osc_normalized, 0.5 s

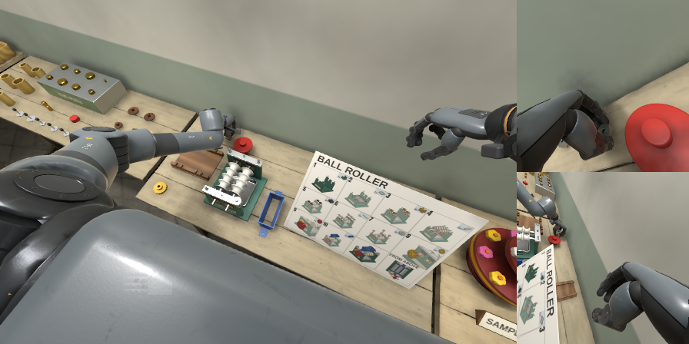R 521 -215 1148, 0 -1 -100, 78 62 0, 21, tips 17 28 123, 25 66 125, 6 65 125, -13 40 67. L 629 363 818, 1 1 -100, -98 -20 -1, 20, tips 17 -28 123, 25 -65 124, 6 -65 125, -13 -40 61. Base. Head 22 60. Camera 112 25 1546, 46 18 -87, 37 -93 0

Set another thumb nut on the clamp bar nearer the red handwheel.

[0.000, 0.000, 0.000, 0.000, 0.000, 0.000, 0.55, 0.000, 0.000, 0.000, 0.000, 0.000, 0.000, 0.000, 0.000, 0.000, 0.000, 0.000, 0.000, -0.106, -0.058, 0.301, 0.001, -0.001, 0.021, 0.89, 0.000, 0.000, 0.000, 0.000, 0.000, 0.000, 0.000, 0.000, 0.000, -0.001, -0.009, -0.016, 0.000, 0.000, 0.000, 0.000, 0.000]
